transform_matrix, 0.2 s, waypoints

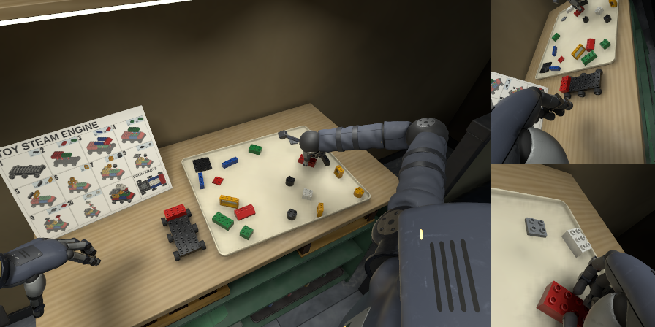R 370 -657 21, 0 -8 -100, 1 -100 8, 12, tips 18 28 106, 18 66 108, 6 43 74, -10 40 66, -21 39 59. L 614 131 254, 0 0 -100, 8 100 0, 96, tips 15 12 123, 21 -106 124, 4 -106 125, -13 -107 122, -28 -104 102. Base. Camera 216 192 818, 32 -63 -71, -89 -46 2
right matrix: 1.000 0.009 0.001 0.370 0.009 -0.997 -0.075 -0.657 0.000 0.075 -0.997 0.021; gripper: 0.012; thumb: 0.018 0.028 0.106; index: 0.018 0.066 0.108; middle: 0.006 0.043 0.074; ring: -0.010 0.040 0.066; little: -0.021 0.039 0.059
left matrix: -0.997 0.081 -0.001 0.614 0.081 0.997 -0.003 0.131 0.001 -0.003 -1.000 0.254; gripper: 0.096; thumb: 0.015 0.012 0.123; index: 0.021 -0.106 0.124; middle: 0.004 -0.106 0.125; ring: -0.013 -0.107 0.122; little: -0.028 -0.104 0.102
base: 0.000 0.000 0.000

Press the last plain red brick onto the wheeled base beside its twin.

right matrix: 1.000 0.009 0.001 0.370 0.009 -0.997 -0.075 -0.658 0.000 0.075 -0.997 0.020; gripper: 0.011; thumb: 0.018 0.030 0.106; index: 0.018 0.064 0.108
